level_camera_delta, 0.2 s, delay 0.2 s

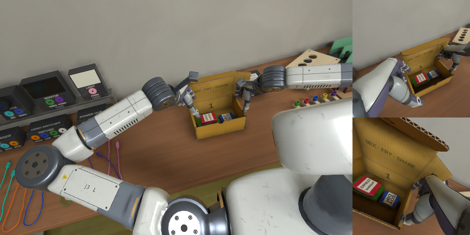R 185 637 637, -21 98 -3, -16 0 99, 52, tips 16 0 124, 15 91 125, 6 44 73, -10 41 65, -22 40 59. L -4 523 533, 46 88 4, 9 0 -100, 56, tips 15 2 125, 15 -95 125, 6 -43 74, -10 -40 66, -21 -39 60. Base. Camera 736, -10 73 67, 99 14 0

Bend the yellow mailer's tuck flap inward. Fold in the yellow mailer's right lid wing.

R500514500499500499498t500503501i500501500m500500499r500500500l500500500 L467571546500491500501t500501500i500499500m500500500r500500500l501500499 B500500500
